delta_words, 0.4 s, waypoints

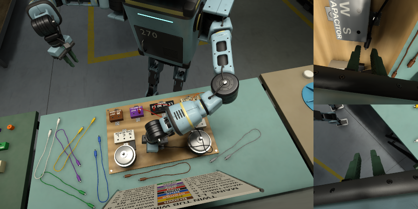R -449 678 620, 14 99 -6, -39 0 -92, 23. L -77 880 250, -19 98 0, 4 1 -100, 23. Base. Camera 916, -4 88 48, 100 5 0

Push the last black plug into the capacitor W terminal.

R right 0 L right 1 down 22 ccw 1 tipright 1 close 23 B500500500
